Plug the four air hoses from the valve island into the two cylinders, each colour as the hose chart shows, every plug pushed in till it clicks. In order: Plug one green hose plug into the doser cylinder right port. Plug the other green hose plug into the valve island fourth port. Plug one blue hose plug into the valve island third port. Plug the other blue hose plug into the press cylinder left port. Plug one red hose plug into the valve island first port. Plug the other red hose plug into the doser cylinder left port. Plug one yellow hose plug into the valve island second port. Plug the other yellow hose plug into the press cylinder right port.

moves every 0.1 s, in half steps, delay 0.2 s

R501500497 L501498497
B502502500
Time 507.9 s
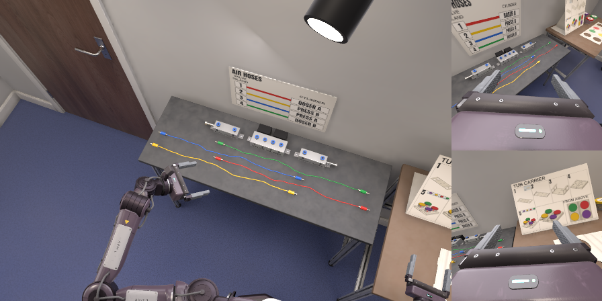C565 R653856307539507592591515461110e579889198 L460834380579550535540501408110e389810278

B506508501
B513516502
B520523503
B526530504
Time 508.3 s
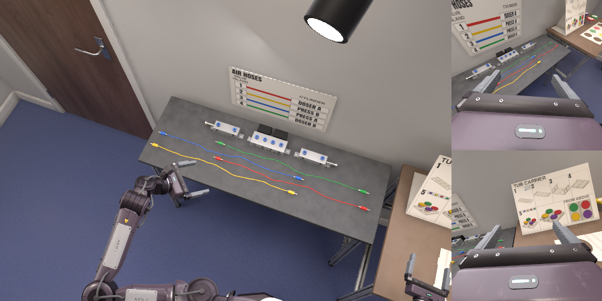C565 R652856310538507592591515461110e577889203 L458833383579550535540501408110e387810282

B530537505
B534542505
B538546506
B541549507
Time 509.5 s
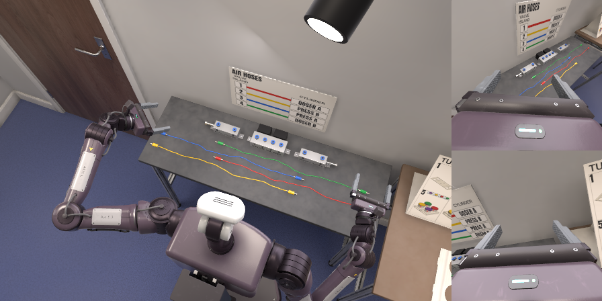C565 R614856388534507594593515466110e547889275 L418834450577550539545500411110e353810344

B520524503
B514517502
B508510501
hold
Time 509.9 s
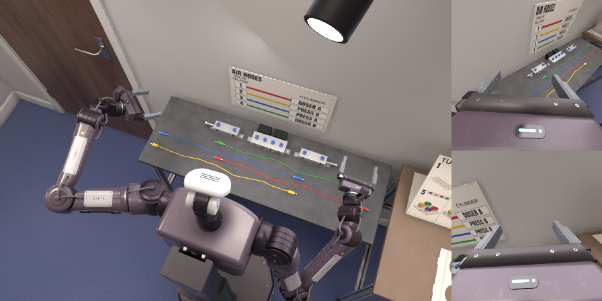C565 R607856402533507594593515467110e540888288 L409834463577550540546500411110e346810356

hold
hold
hold
hold
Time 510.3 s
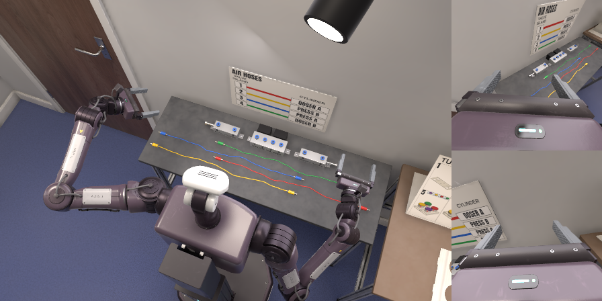C565 R607856402533507594593515467110e540888289 L409834463577550540546501411110e345810357

hold
hold
hold
hold
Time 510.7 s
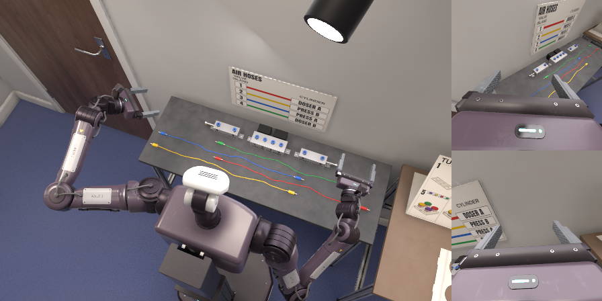C565 R607856403533507594593515467110e540889289 L409834463577550540546500411110e345810357

R501496497 L501494497
R501486497e501488502 L501486497e501488502
R499476498e500474500 L501476497e501474502
R499468498e498464501 L501466497e501464502
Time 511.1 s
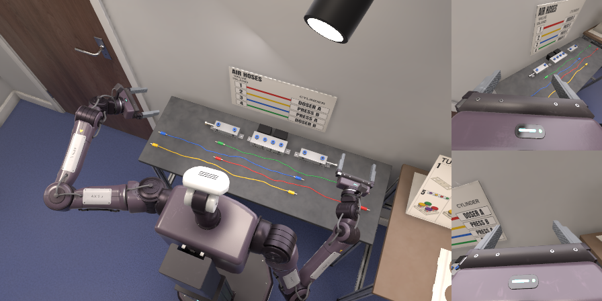C565 R607854403533507594593515467110e540888290 L409833463577550540546500411110e345809357

R501460497e501460502 L499460496e501460502
R501452497e504458501 L499450498e501458502
R501448497e509458501 L501446497e501458504
R501452497e504458501 L501452497e501460502
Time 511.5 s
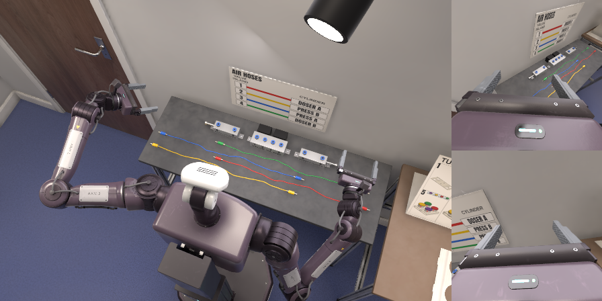C565 R607846403533507594593515467110e540879290 L409824463577550540546501411110e345801357

R501454497e503458501 L501454497e501458502
R501456496e500458500 L501456497e501458502
R501458496e500458500 L501456497e501458502
R499462498e498460501 L501458496e500458500
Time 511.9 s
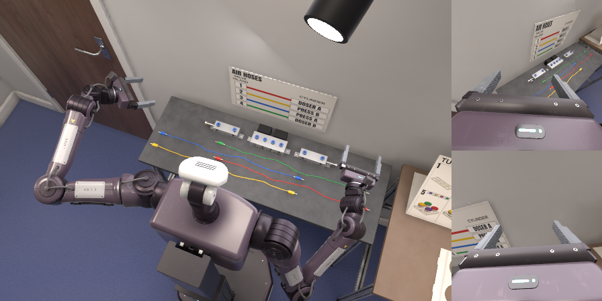C565 R607835403532507594593515467110e541870290 L409814463577550540546500411110e345791357

R499460498e500460500 L501458496e500460500
R501460497e500460500 L501460497e501460502
R501458497e503460501 L501458497e501460502
R501460497e501460502 L499458498e501460502
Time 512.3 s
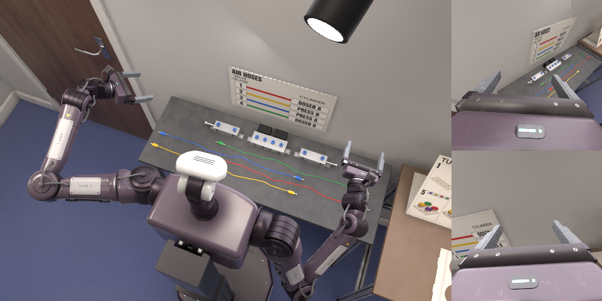C565 R607826403533507594593515467110e541861290 L409805463577550540546501411110e345782357

R501462496e498460501 L499460498e501460502
R501460496e500460500 L501460497e501460502
R501458497e503460501 L501458496e501460502
R501458497e503460501 L501456496e501460502
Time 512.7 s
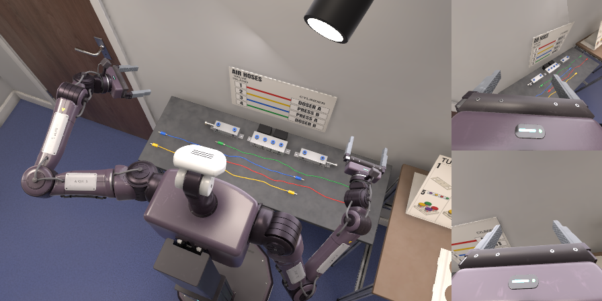C565 R607818403532507594593515467110e541852290 L409796463577550540546500411110e345773357

R501460497e500460500 L501458497e501460502
R501462497e498460501 L501462497e501460502
R499458498e500460500 L501458497e501460502
R499460496e500460500 L501458496e501460502
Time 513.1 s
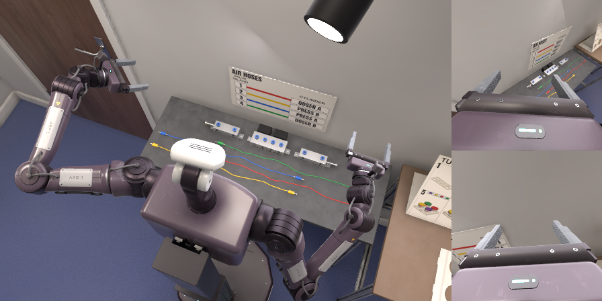C565 R607809403533507594593515467110e541843290 L409788463577550540546500411110e345765357

R501460496e500460500 L501458496e501460502
R501462497e499460503 L501460496e501460502
R501464497e496460501 L501464497e500460500
R501474497e494466500 L501474497e500466500
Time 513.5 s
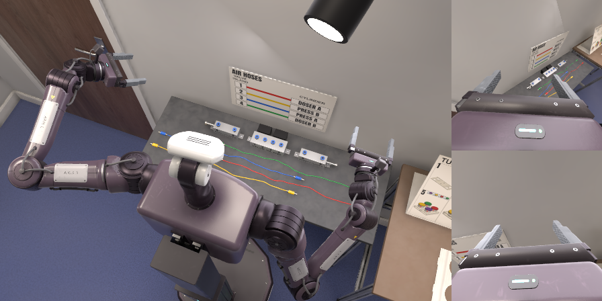C565 R607800403532507594593515467110e541834290 L409779463577550540546500411110e345756357

R501486497e496480499 L501486496e500480500
hold
L501496497
hold
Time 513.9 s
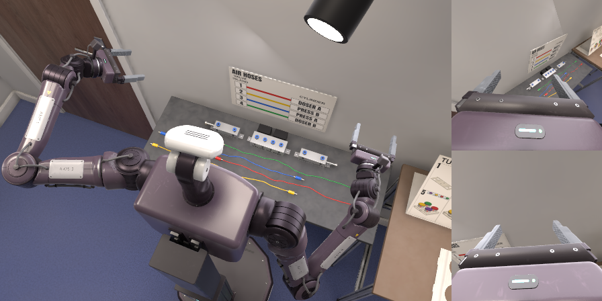C565 R607797403533507594593515467110e540829289 L409775463577550540546500411110e345751357

hold
hold
E499504
E494523
E488548
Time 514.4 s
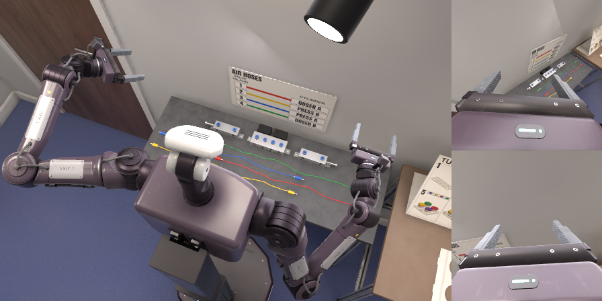C565 R607797403533507594593515467110e540829289 L409775463577550540546500411110e345751357

E483567
E484563
E490542
hold
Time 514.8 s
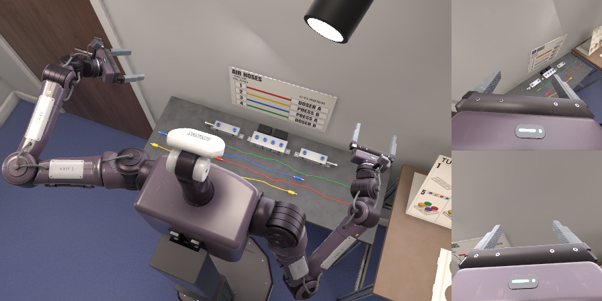C565 R607797403533507594593515467110e540829289 L409775463577550540546501411110e345751357

hold
hold
hold
hold
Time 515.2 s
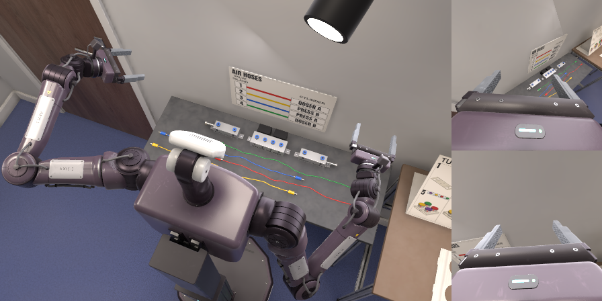C565 R607797403533507594593515467110e540829290 L409775463577550540546501411110e345751357

hold
R506522500487510505500 L515520505502492499500
R513550505473520509500 L529544514504482498500
R517570510464526513500 L543564521506474498500
R518586512460532519495e516506528 L552578526506466493495
R520596511459538521500e513508536 L561590527504460490500
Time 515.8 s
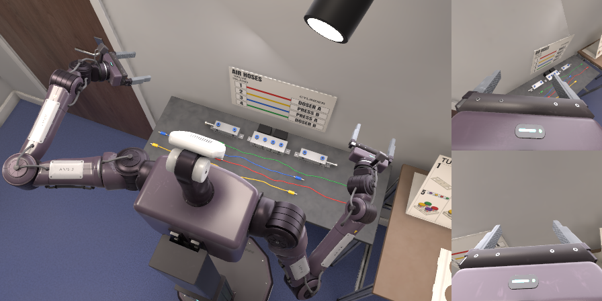C565 R609806404543525587587513453110e542829291 L415784467572548550556502417110e345753356

R516602508462540522479e522504532 L563596528503456486479
R511604506467540524500e542492517 L566602525499450483500
R507606501471540525475 L565606521497448482468
R505604496475540523500 L564610513492446482500
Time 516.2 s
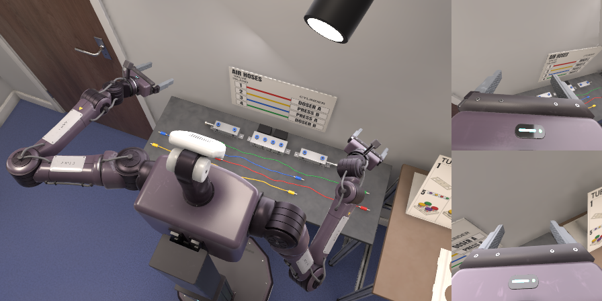C565 R612828407557555561567510427089e548830297 L429805473557541572580496440091e345757365

R505602491480540519485 L560612508490444480482
R506596489487538516500 L557614502487442479500
R505592487490538513486 L555616497483442481486
R502588484493536509500 L554614489482442483500
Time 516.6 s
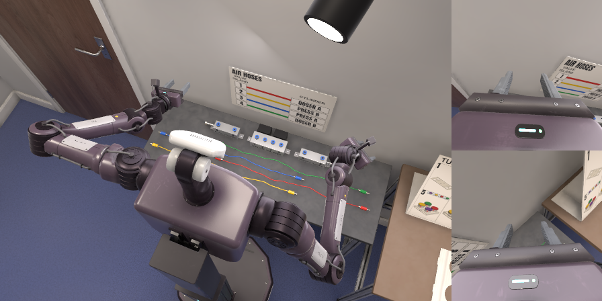C565 R614851407562572533541506409060e562824300 L442829477529541587595480477059e354766395

R503582481496536506488 L551612481481442486488e617588601
R504580479497534503500 L550610475480444489500
R505576476497534499500 L551606471479444491500
R506572474498534494500 L548606463476444495500
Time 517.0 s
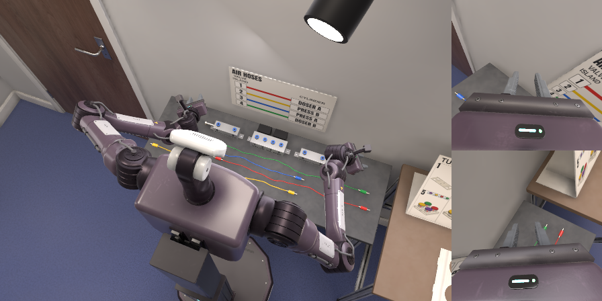C565 R615870403564576512515503401034e568821307 L453854474497552586593469522034e377785417

R508568473499532492500 L543606457475444497500
R509566475497532488500 L543604452474444500500
R511564474497532486500e488508565 L544600449473446502500
R513558473495532483500 L543594446473448507500
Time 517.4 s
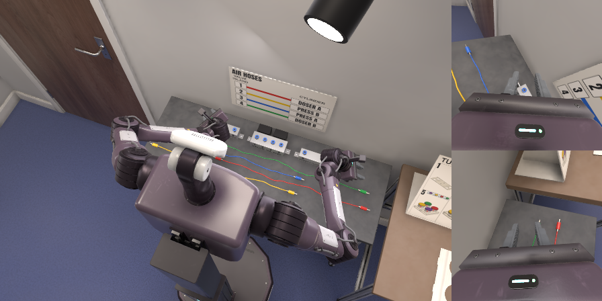C565 R617886398569572494489502401034e571820316 L463878466465566566573475564034e400812412

R511554474492530482500 L542584444473450509500
R511542478492526482500 L537570448476458510500
R508530482494522485500 L527554456480468510500
R502514488496512491500 L515530472489484505500
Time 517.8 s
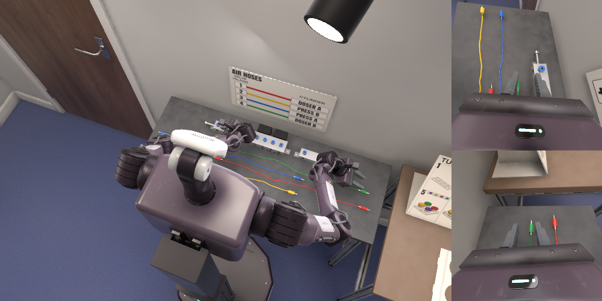C565 R620899393575561474467500406034e566822331 L473897454441573534545495589034e429824400

hold
L496498500500500500500
hold
hold
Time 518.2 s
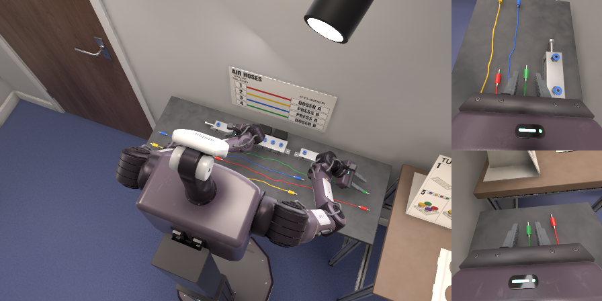C565 R621901391576557469462500407034e563822335 L475901451437573526538501592034e437824398

R499500498 L498498501
hold
R497496497
hold
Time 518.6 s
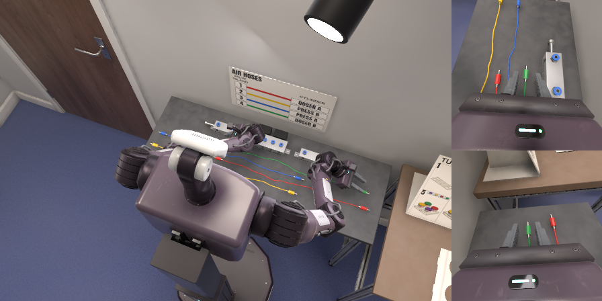C565 R621901391576558469462500407034e563822335 L475901451436573526538501592034e438824398

R497496497
hold
hold
R507516495499500498492 L487518501501500497492
R514536492 L478536505
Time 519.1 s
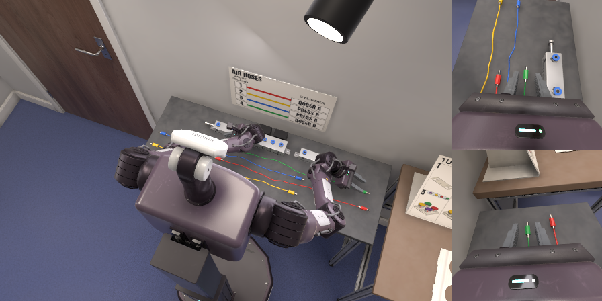C565 R621901391576558469462500407034e564822335 L475901451437573526538500592034e438824398

R511540491 L476542505
R507534495 L484536504
R503528497 L490530502
R499522498 L496522500
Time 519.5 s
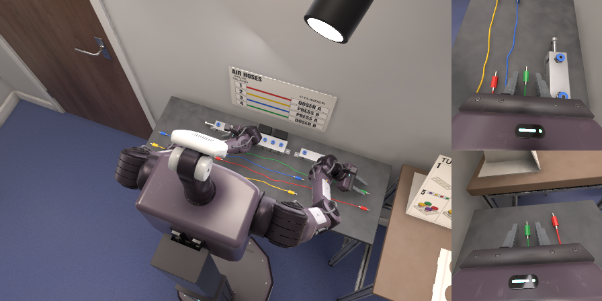C565 R623908390576557469462500408031e558823341 L471909452437573526538500592031e440824396

R497510499 L497512499
R497502499
hold
R497502499501500502474 L497502499500500500474
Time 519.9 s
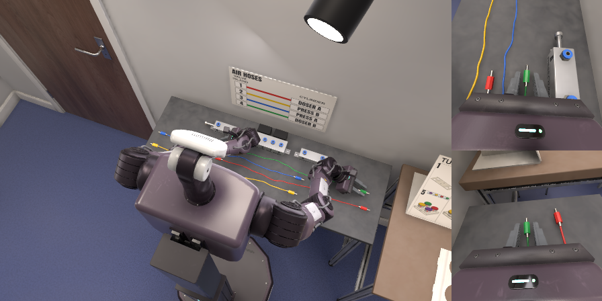C565 R624912390576557469462500408026e556823345 L471912453437573526538500592026e443823395

hold
hold
hold
hold
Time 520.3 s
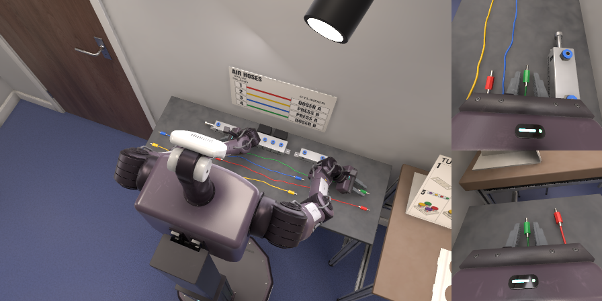C565 R624912390576557469462500408026e556823344 L471912453437573526538500592026e444823395

hold
hold
hold
R486488508510496498500 L521488493508502494500
R472474516519492494500 L542474487516502491500
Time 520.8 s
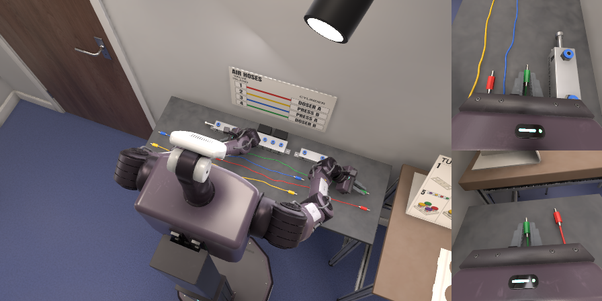C565 R624912389576557468462500408013e556823345 L471912452437573526538500593012e444823395

R470464512532490493500 L546464485525504488500
R473460509543486495500 L540460486532506483500
R474456511551484498500 L539458484535506475500e469504508
R472456516554484504500 L542456487535504468500
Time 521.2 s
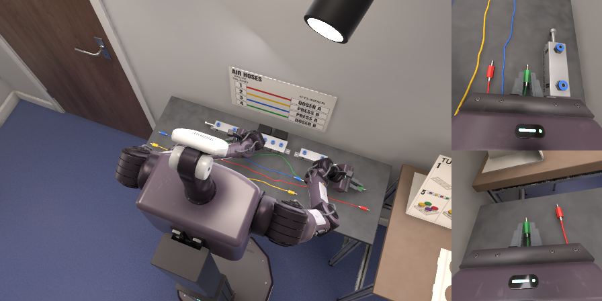C565 R619907393579559484468518407013e562825328 L480907451443573538540484590012e438825396

R469456519554484510500 L547456487531504466500
R467454520554484517500 L551454488530504462500
R464450523552486522500 L556452483526504457500
R459448526548490528500 L560450482520502455500
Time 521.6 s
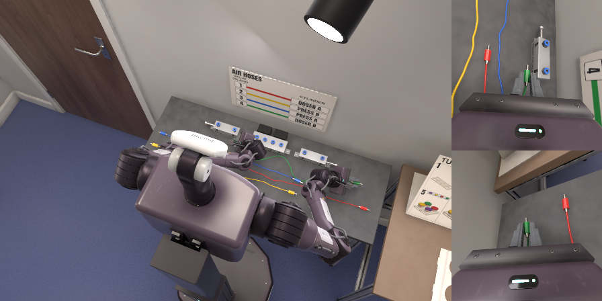C565 R613898396576563518476553418013e566823307 L490898447463573558535453581012e431824400

R454446530545492536500 L563448485515500453500
R454446534540492540500 L568446487511500448500
R451446539535496544500 L573446489508498445500
R448446543533498549500 L574446491501496445500
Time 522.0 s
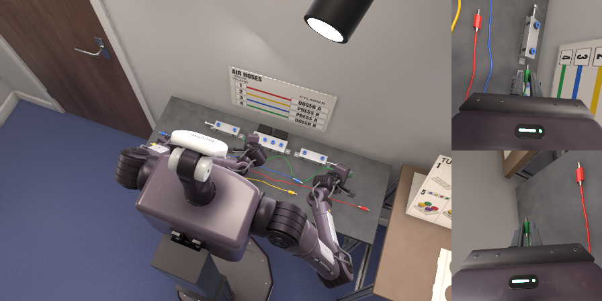C565 R604887403558567547466572439013e563820292 L504886444489572569514433573012e428823402

R449448545526502552500 L575446493497494445500
R449452545519506553500 L574450496492492445500
R450458547514510555500 L573456498486490445500
R453464548508512555500 L567462500482488447500
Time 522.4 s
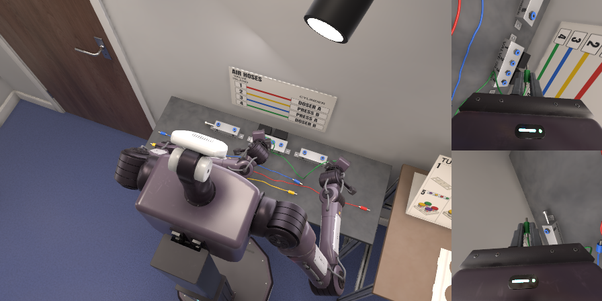C565 R594875412533571562440566456013e555825292 L521875442517571569483433573012e428827394

R457472543502516553500e468534591 L558472500479484448500
R463484537499520550500 L550482501476482452500
R475502528496526547500 L533500502473480455500
R485518517492530544500 L516520502472476458500
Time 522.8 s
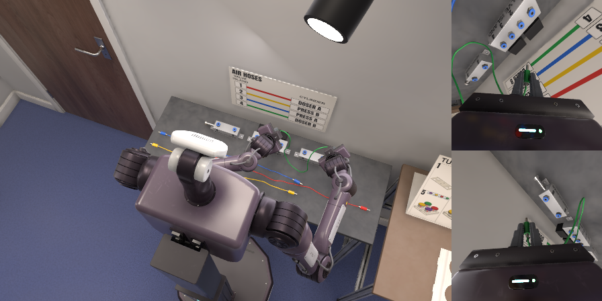C565 R585869422510576564414539468013e547832309 L535868443537570562452458577012e432832381

R492534506490530539500 L504536500474476463500
R494546500491528530500 L499548498478478468500
R497560499495520519500 L497562497485484478500
R497570499496512510500 L498570496491490489500e504500505
